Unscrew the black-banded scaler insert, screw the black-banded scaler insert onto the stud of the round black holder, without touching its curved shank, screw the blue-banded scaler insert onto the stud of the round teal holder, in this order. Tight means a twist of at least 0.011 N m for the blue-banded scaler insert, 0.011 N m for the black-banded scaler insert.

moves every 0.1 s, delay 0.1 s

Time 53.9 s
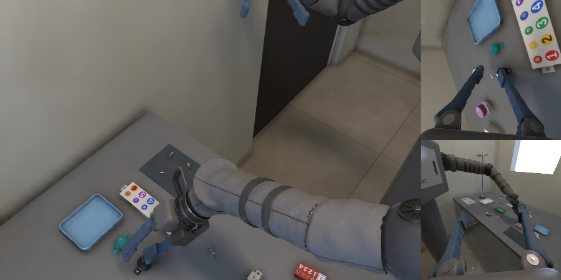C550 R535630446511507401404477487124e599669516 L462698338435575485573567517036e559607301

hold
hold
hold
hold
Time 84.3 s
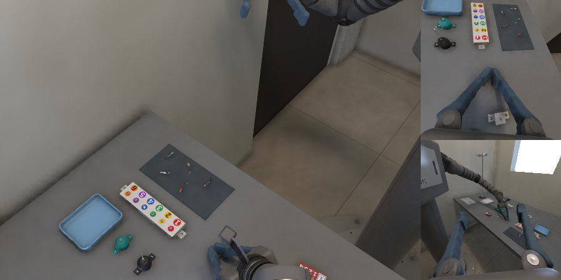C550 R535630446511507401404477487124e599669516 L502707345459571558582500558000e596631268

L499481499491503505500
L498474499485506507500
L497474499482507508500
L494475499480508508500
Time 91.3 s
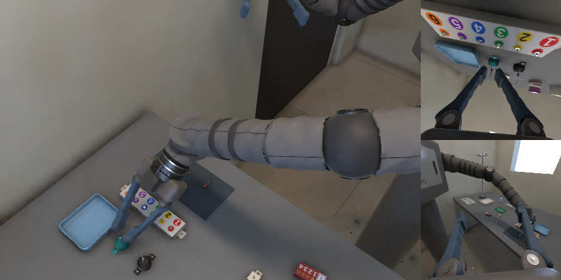C550 R535630446511507401404477487124e599669516 L452699352442565452570510429020e551614344

L503496502503497502504
L508491506509491506500
L511487509518482511500
L510486509527473517500
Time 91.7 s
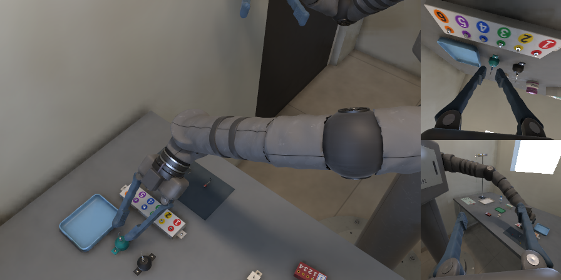C550 R535630446511507401404477487124e599669516 L455696354442566453576524440024e550611342

L507487505534465520500
L503489502537460522500
L500490499538458523500
L497491497538457523500
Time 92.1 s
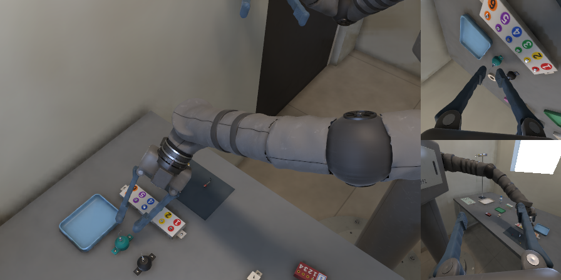C550 R535630446511507401404477487124e599669516 L456692355445571456581559494024e550609337

L494492495538456522500
L492493493537456521500e501503490
L491494493537455521500e501504493
L492495493536454520500e500501495
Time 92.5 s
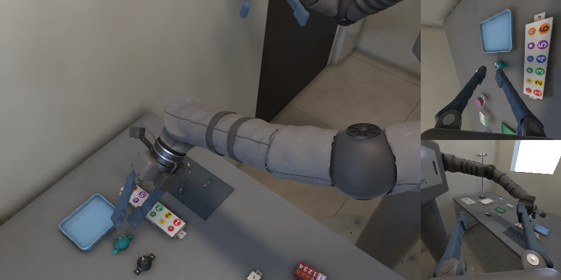C550 R535630446511507401404477487124e599669516 L454690353448575460557566550024e551611333

L492496493536454520500e501502496
L491497492535453519500
L492500493534452518500
L492504493534451518500
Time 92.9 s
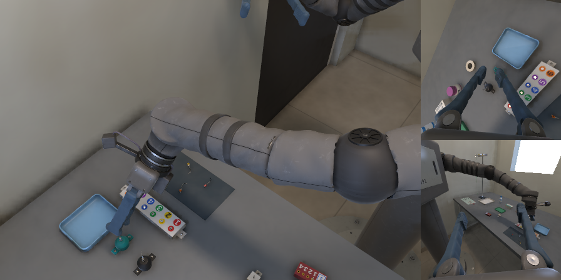C550 R535630446511507401404477487124e599669516 L451689351452580464505543590024e551612332

L494508495533452517500
L496513496531454516500e502512504
L498517498525463512500e502511507
L499523499515477507500
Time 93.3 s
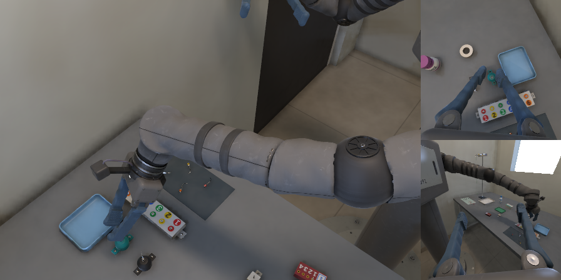C550 R535630446511507401404477487124e599669516 L449694349455584469449504586024e551617334

L500525500
L500523501
L500517500500499501500
L500511500
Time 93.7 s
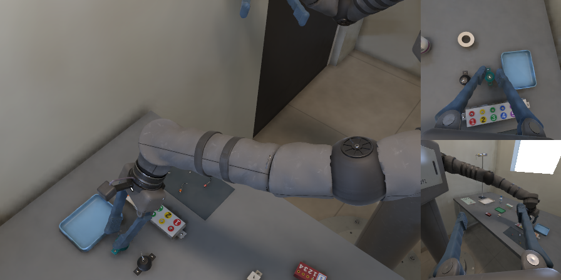C550 R535630446511507401404477487124e599669516 L449700349455584470444500583024e552621338

L500507500500500500494
hold
hold
hold
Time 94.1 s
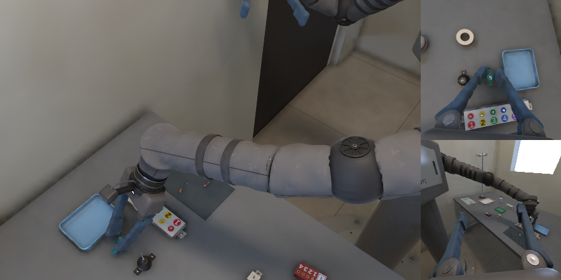C550 R535630446511507401404477487124e599669516 L449702349455584470444500583023e552622339

hold
hold
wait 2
L500500500500500500495
hold
